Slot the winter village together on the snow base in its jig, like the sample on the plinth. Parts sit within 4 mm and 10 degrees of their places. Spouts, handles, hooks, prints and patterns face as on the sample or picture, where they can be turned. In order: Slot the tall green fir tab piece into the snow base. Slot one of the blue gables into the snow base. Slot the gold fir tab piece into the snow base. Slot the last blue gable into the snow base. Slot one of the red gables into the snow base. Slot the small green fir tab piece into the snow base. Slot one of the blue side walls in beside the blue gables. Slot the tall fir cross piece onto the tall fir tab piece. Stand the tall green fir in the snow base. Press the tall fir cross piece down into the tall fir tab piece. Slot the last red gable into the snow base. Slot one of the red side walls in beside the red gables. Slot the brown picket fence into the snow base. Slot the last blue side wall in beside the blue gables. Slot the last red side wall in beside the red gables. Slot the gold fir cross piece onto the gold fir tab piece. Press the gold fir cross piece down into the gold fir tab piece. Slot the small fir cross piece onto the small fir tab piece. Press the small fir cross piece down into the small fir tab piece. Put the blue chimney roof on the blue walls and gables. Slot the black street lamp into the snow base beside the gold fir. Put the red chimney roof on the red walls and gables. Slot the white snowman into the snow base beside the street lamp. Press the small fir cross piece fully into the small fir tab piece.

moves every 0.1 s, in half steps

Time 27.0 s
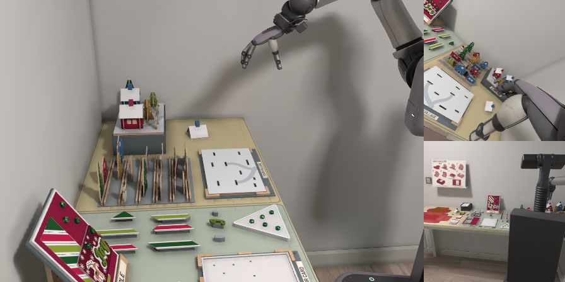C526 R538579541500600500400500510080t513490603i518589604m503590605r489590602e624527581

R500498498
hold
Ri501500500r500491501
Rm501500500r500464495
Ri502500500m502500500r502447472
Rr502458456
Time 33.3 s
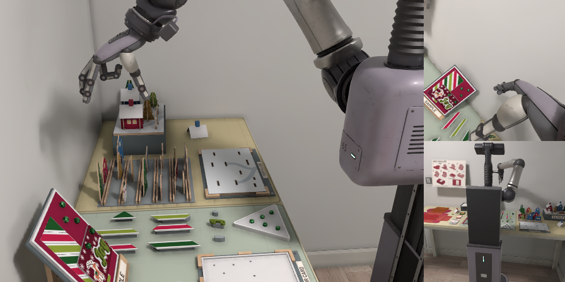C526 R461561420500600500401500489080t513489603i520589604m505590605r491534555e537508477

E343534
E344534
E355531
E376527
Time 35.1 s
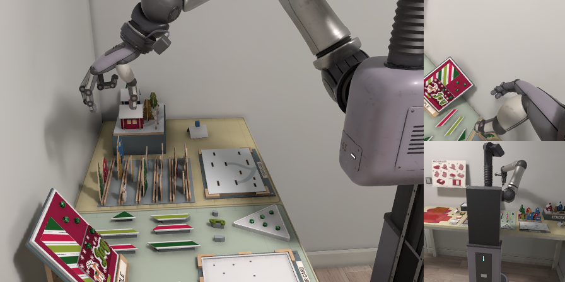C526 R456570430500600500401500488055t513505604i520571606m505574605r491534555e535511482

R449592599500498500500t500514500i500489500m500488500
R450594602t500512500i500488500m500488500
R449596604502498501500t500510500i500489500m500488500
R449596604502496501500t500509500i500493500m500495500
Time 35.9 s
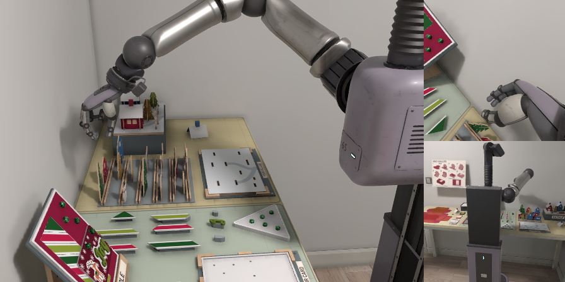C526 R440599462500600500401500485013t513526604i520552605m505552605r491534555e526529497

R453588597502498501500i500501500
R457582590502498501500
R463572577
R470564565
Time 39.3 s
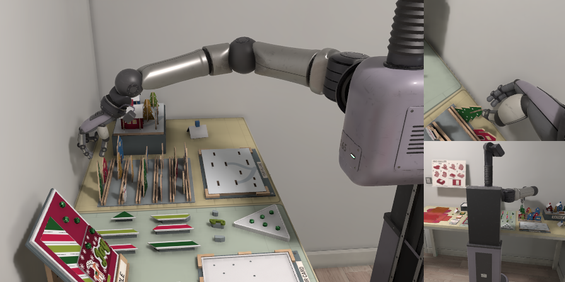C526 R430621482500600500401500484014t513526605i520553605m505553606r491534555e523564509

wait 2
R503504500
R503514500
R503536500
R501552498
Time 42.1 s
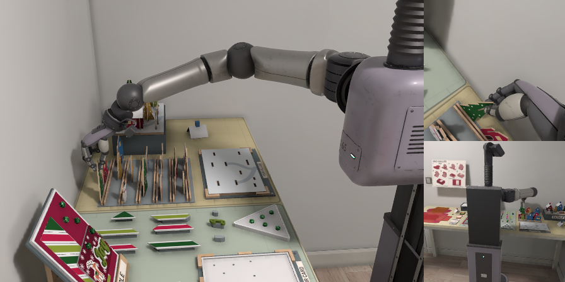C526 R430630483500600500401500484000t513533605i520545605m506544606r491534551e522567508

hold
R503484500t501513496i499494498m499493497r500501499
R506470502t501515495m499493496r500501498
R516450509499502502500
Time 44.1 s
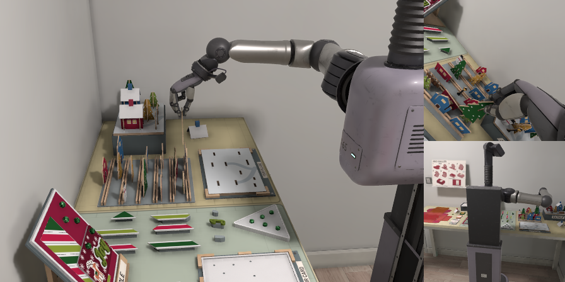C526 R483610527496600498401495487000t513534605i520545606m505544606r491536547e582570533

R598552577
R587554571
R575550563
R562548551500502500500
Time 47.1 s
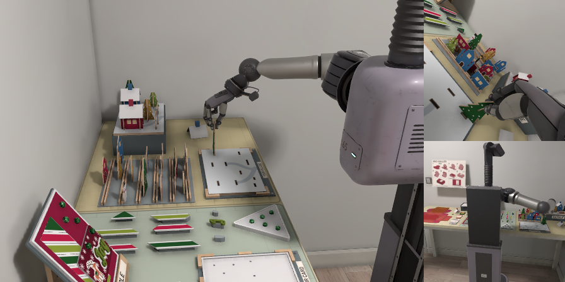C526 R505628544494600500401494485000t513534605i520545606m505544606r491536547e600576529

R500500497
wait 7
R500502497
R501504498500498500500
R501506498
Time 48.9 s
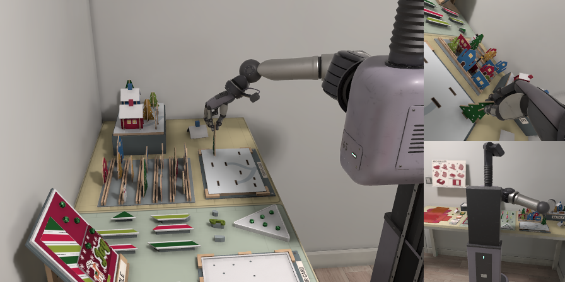C526 R505629544493600500402493484000t513534605i520545606m505544606r491536547e600576529

R498494499
hold
R497494498
hold
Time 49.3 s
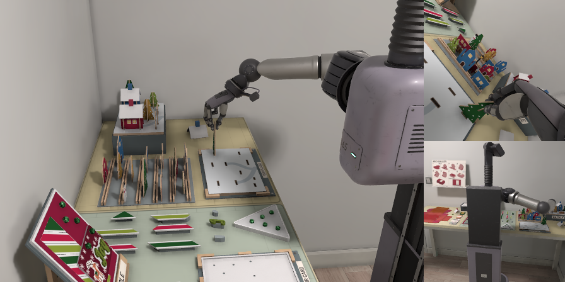C526 R505628544494600500402494484000t513534605i520545606m505544606r491536547e600576529

hold
R500498497
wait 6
R500502500
R500506500500502500500
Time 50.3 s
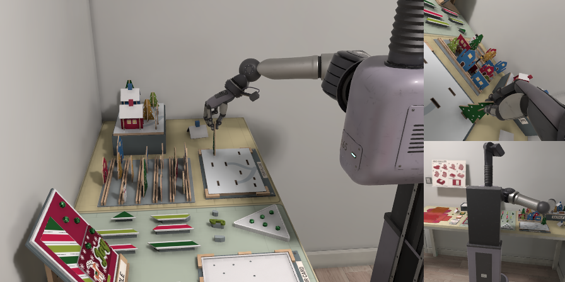C526 R505628544494600500402494484000t513534605i520545606m505544606r491536547e600576529

R501508498
R500506497
hold
hold
hold
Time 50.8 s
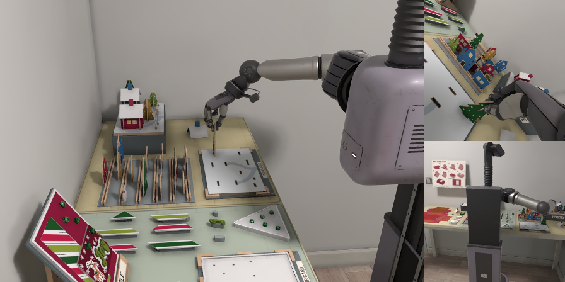C526 R505629544494600500401494485000t513534605i520545606m505544606r491536547e600576529

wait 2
R498502499t503519492i498491496m499489493
R500506497t503522491i498490496m499488493
R498508496t503522490m498488493
R498510496
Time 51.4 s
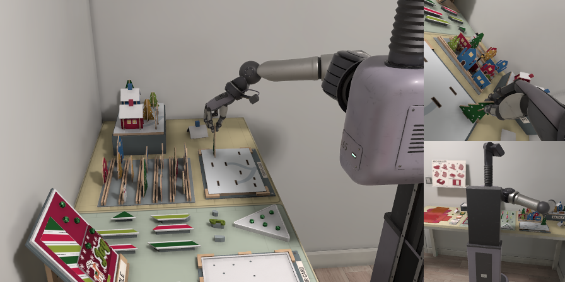C526 R505630544493600500401494485000t514534605i521544606m504543606r491536547e600576529

R498510496
R498508499
R500508497
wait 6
R500504497t501511496i498495498m499494497
R500500497t500500501i500499500m500499500
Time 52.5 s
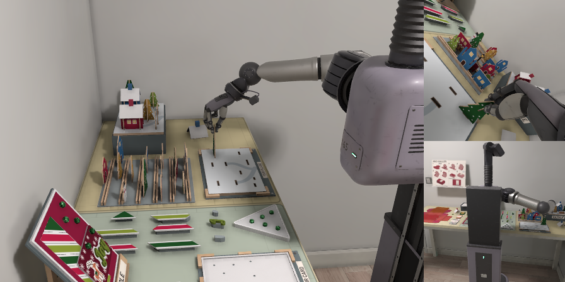C526 R505630544493600500401493485000t514534605i521544606m505544606r491536547e600576529

Rt500499500i500502500m500501500
R501498498501500498500t500498500i500503500m500503500
R501486498t500497499i500504500m500504500
R500468497t500493499i500508499m500509499r500499502
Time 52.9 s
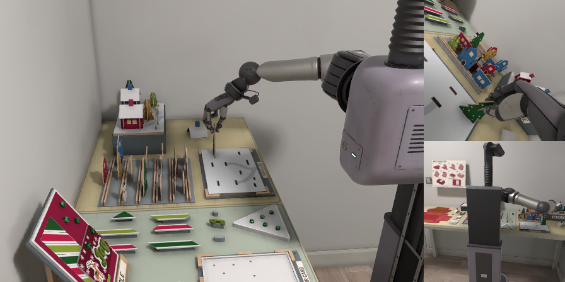C526 R505630544494600500401494485003t513531605i521547606m505547606r491536547e600576529

R498444496i499506499m500507499r500498505
R491428496i499504500m500504500r500498506
R460432490500502500500t499499500m500501500r500499505e472490511
R424448482500506497500i499500500e437488521
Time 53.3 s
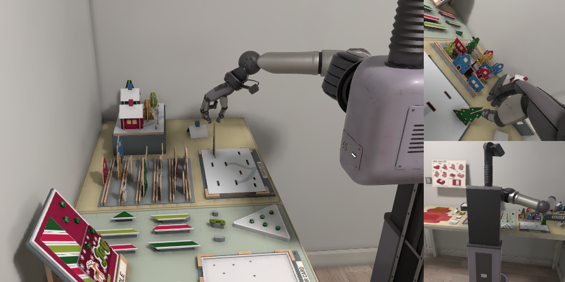C526 R503621544494600500401494485015t513525604i521553605m505553605r491534553e600574529

R389472476500508497500r500500502e403482528
R367488472500510497500
R356500466500510497500
R354506465500512497500
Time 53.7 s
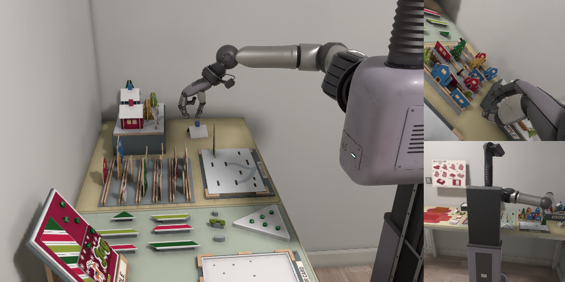C526 R485618540496600500401496489014t512526605i520553605m505553605r491534555e583571533

R353508464500512497500
R352508465501512498500
R353508467501510498500
R356508466501510498500
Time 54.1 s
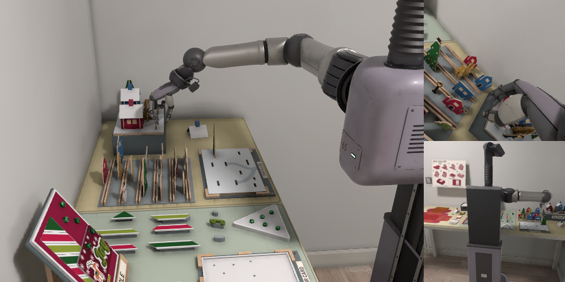C526 R462619535498600500400498496014t512526605i520553605m505553605r491534555e560565532

R364506469501510498500
R375506470500510497500
R392508475501508498500
R411512479501506498500
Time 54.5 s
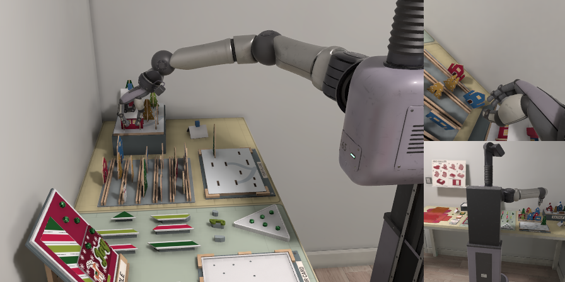C526 R442621531500600500400500501014t512526605i520553605m505553605r491534555e538563523

R437518484
R461524489500504500500
hold
R494510495
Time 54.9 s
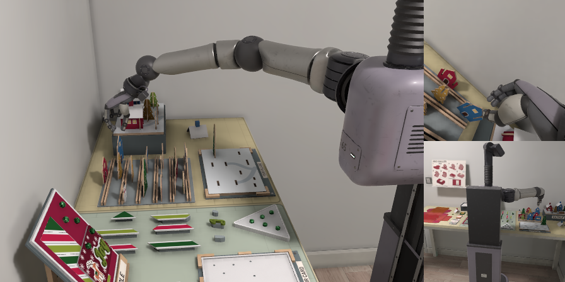C526 R434624529500600500400500503014t512526605i520553605m505553605r491534555e528565515

R500504497
hold
hold
hold
hold
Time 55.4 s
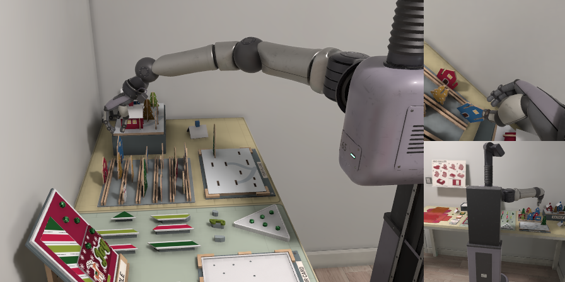C526 R433625529500600500400500503014t512526605i520553605m505553605r491534555e528565515

hold
hold
R504494498
hold
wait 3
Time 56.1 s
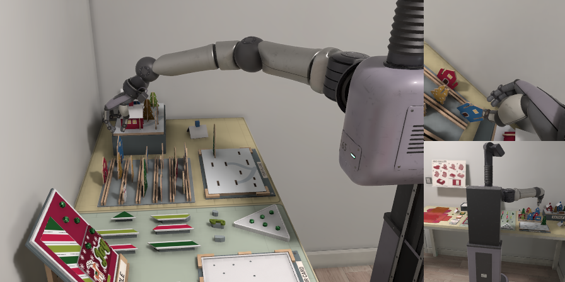C526 R434625529500600500400500503014t512526605i520553605m505553605r491534555e528565515

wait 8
R503498500
hold
hold
hold
R501504498
R503514500502500501500
R501530498
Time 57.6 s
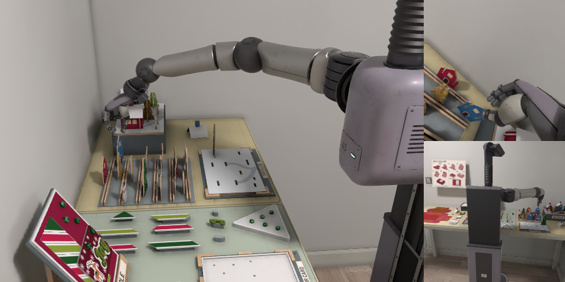C526 R434626529500600500400500503014t512526605i520553605m505553605r491534555e528565515

R503542500
R501540498
R501528498
hold
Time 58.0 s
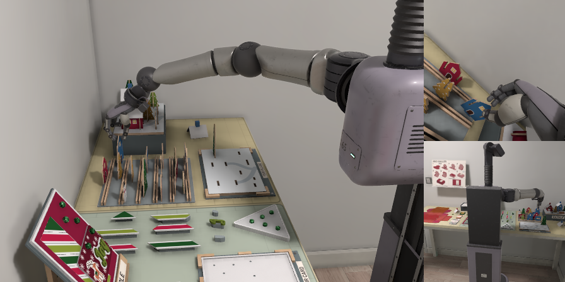C526 R434632529500600500400500503014t512526605i520553605m505553605r491534555e527568514

R502504497
hold
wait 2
Rt500505500i500497500m500496500
Ri500496500m500495500
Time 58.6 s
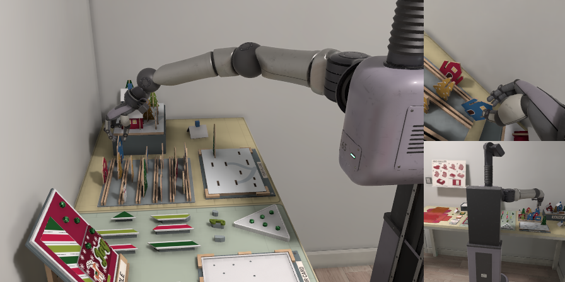C526 R434632529500600500400500503013t512527605i520552605m505552605r491534555e527568514

Rt500505500i500496500m500495500
Rt500505500i500496500m500495500
Rt500505500i500496500m500495500
Rt500505500i500496500m500495500
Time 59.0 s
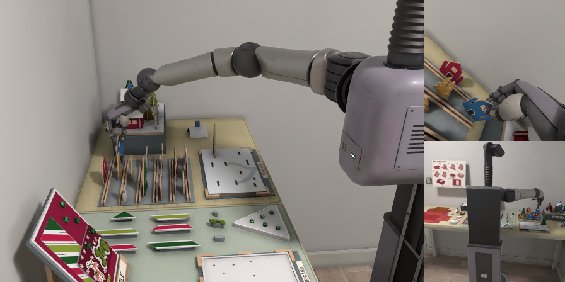C526 R434632529500600500400500503001t513533605i520547605m505546605r491534555e527568514

Rt500501500i500495500m500499500
Rt500505498i500499499m500498499
Rt501508497i499499499m500498498r500500498
hold
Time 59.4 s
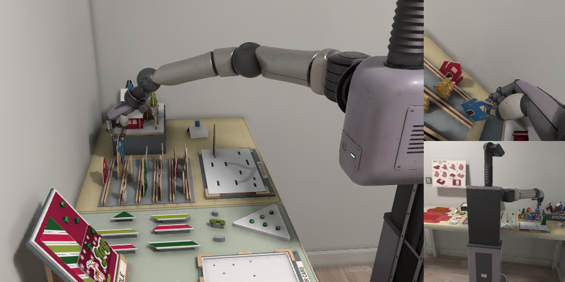C526 R434632529500600500400500503000t513533605i520546605m506545606r491534555e527568514

Rt501508498i499497499m499495498r500500498
Ri500496499r500500498
hold
Rr500500498
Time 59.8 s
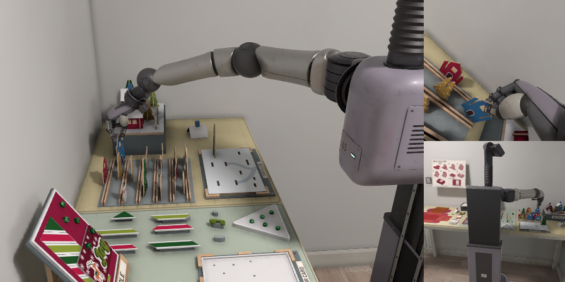C526 R434632529500600500400500503000t513534605i520546605m505545606r491534552e527568514

hold
R501496498t501510497i499496499r500501498
R501486498t501513495i498494498m500494497r500501498
R506470499m500493497r500501498
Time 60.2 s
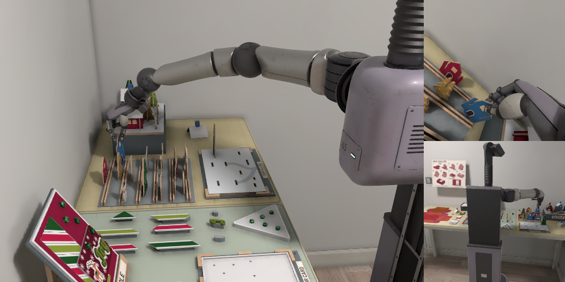C526 R434632529500600500400500503000t513534605i520546606m505545606r491535550e527568514

R517452497t501513495r500501498
R532438496r500501498
R555428496500498500500
R575422496499496502500
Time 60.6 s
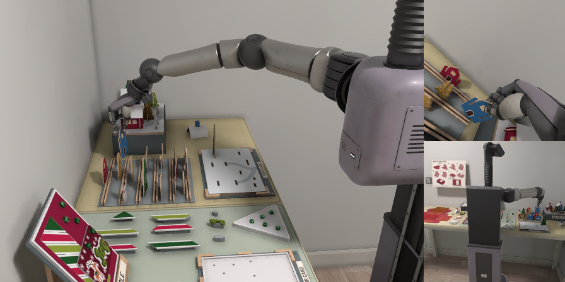C526 R437624529500600500400500503000t513534605i520546606m506545606r491536547e532563519

R595420495500494503500
R611422494500492503500
R623436491500492503500
R630450491498492503500
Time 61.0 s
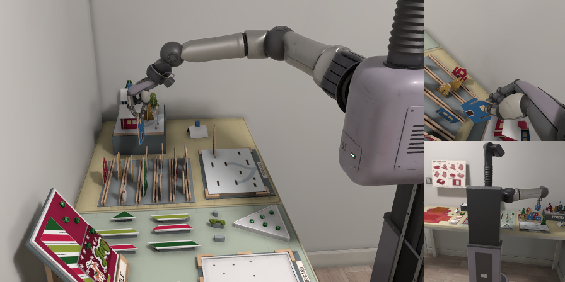C526 R453612529498600501400498499000t513534605i520546606m506545606r491536547e551561529

R636474491498492503500
R639494493498492503500e643562521
R639514493499492502500
R638528495500492503500
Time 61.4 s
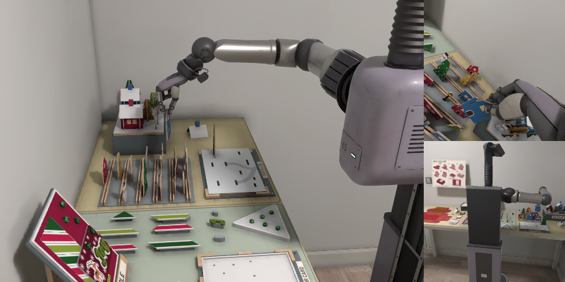C526 R474610528495600499400495495000t513534605i520546606m506545606r491536547e573570534

R631542494500492503500
R620552496500492503500
R604558494
R588558495500494500500
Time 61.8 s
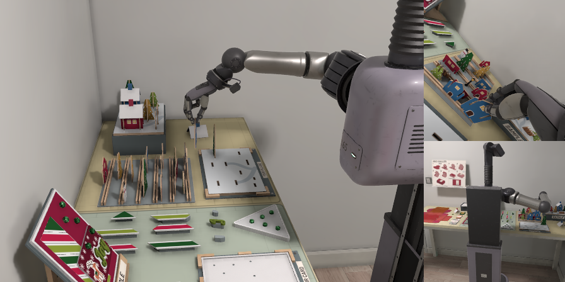C526 R493617527494600499401494491000t513534605i520546606m506545606r491536547e593578531

R571556495
R555550496499496502500
R537542497
R520536497498498499500
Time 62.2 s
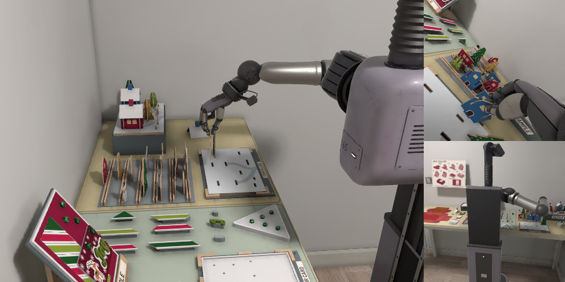C526 R503626527493600499401493489000t513534605i520546606m506545606r491536547e602581527

hold
R501512498
hold
hold
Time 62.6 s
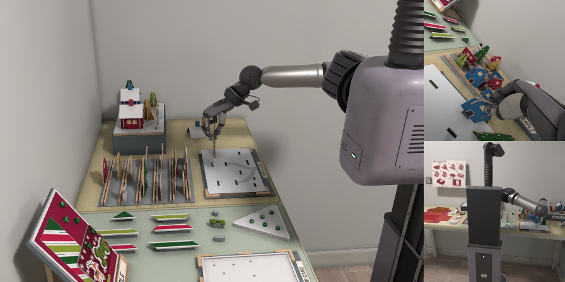C526 R504628527494600498401494489000t513534605i520546606m506545606r491536547e603581526

R500500497
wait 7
Rt500512496m499492496
R497500498
hold
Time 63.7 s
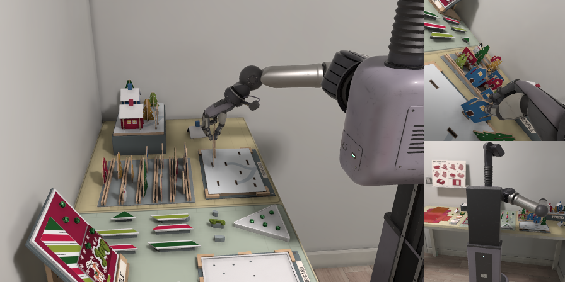C526 R504629527494600498401494489000t513534605i520546606m506544606r491536547e603581527

hold
hold
hold
R498502499502490501500
R498504499503482502500
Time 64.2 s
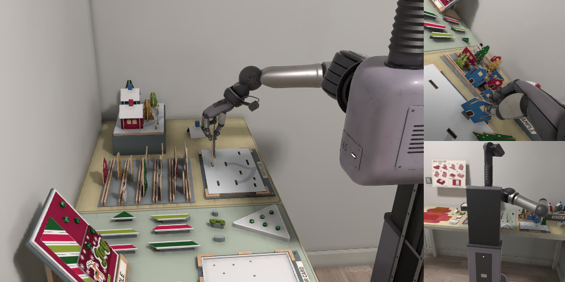C526 R503629527494600498401494488000t513534605i520546606m506544606r491536547e603581527

R498506499503482502500
R498506499
hold
hold
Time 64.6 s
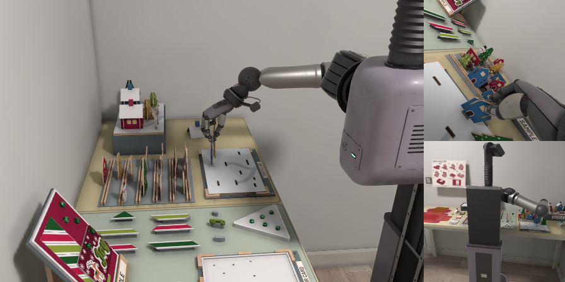C526 R503630527493600499402493480000t513534605i520546606m506544606r491536547e602581527

hold
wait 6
R500498497500500497500
hold
hold
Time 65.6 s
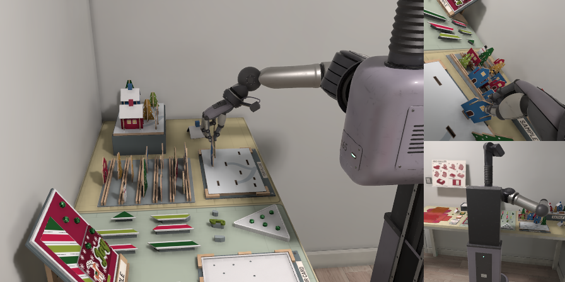C526 R503630527494600499402494480000t513534605i520546606m506544606r491536547e602581527

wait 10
R501502498501498498500
R502504497
R502506497
hold
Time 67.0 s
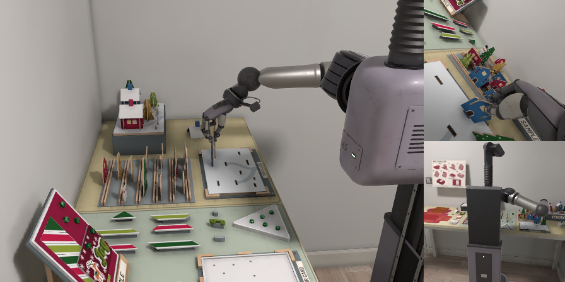C526 R504630527494600499402494479000t513534605i520546606m506544606r491536547e602580527

R501504498500500500500
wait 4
R498498499
R497494498
hold
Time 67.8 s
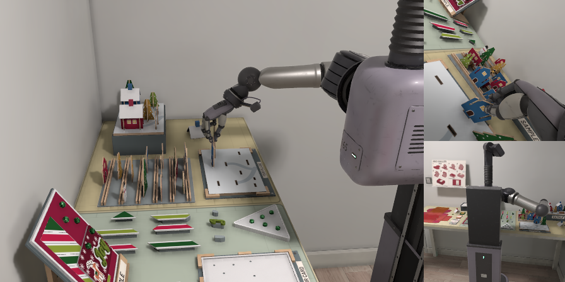C526 R504630527494600499402494479000t513534605i520546605m506544606r491536547e602580527

hold
hold
hold
hold
hold
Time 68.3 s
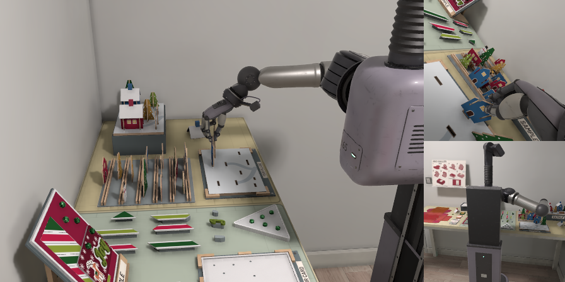C526 R503630527494600499402494479000t513534605i520546605m506544606r491536547e602580527

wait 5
R500502497
R500504497
R500506497
R500506497
hold
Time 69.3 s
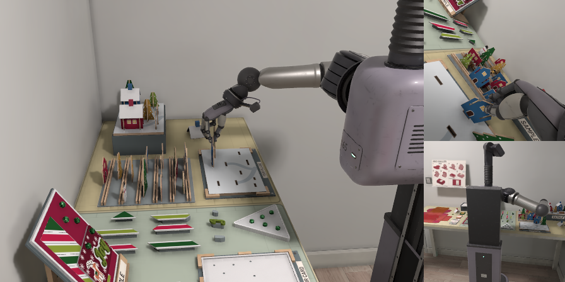C526 R503631526494600499402494479000t513534605i520546605m506544606r491536547e602580527

hold
hold
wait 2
R500504497t502518493i499492497m499490495
R498508499t502521491i499491496m499489493
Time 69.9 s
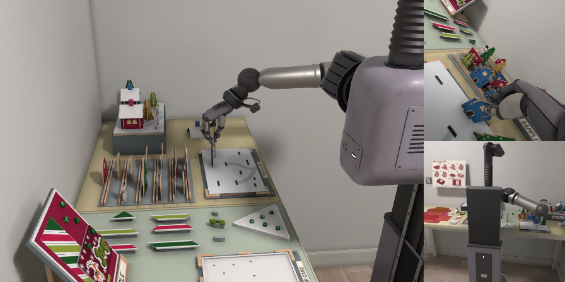C526 R504631526494600499402494479000t513534605i520545605m507544606r491536547e602580527

R498510499i498491496
R498512499i498492497m497489493e498508499
R498512499
R498512499
